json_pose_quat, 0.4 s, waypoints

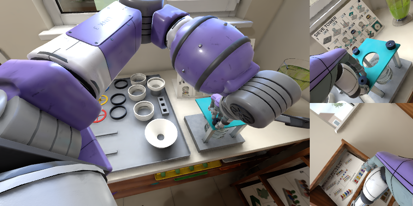R 264 -315 94, 98 21 0, 21 -98 0, 96, tips 15 -12 123, 21 106 124, 4 106 125, -13 107 122. L 457 107 168, 0 0 -100, -82 -58 0, 19, tips 16 -29 124, 24 -63 126, 7 -63 125, -10 -41 58. Base. Head 50 46. Camera 149 60 500, 45 53 -72, 76 -65 0
{"right": {"position": [0.264, -0.315, 0.094], "rotation": [0.074, -0.704, -0.074, -0.703], "gripper": 0.096, "thumb": [0.015, -0.012, 0.123], "index": [0.021, 0.106, 0.124], "middle": [0.004, 0.106, 0.125], "ring": [-0.013, 0.107, 0.122]}, "left": {"position": [0.457, 0.107, 0.168], "rotation": [0.001, 0.888, -0.460, 0.001], "gripper": 0.019, "thumb": [0.016, -0.029, 0.124], "index": [0.024, -0.063, 0.126], "middle": [0.007, -0.063, 0.125], "ring": [-0.010, -0.041, 0.058]}, "base": [0.000, 0.000, 0.000], "head": [0.869, 0.809]}

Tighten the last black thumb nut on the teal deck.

{"right": {"position": [0.265, -0.314, 0.094], "rotation": [0.074, -0.705, -0.080, -0.701]}, "left": {"position": [0.456, 0.108, 0.168], "rotation": [0.000, 0.602, -0.798, -0.001], "gripper": 0.005, "thumb": [0.015, -0.040, 0.122], "index": [0.023, -0.058, 0.124], "middle": [0.006, -0.058, 0.123], "ring": [-0.010, -0.041, 0.057]}, "base": [0.000, 0.000, -0.001]}
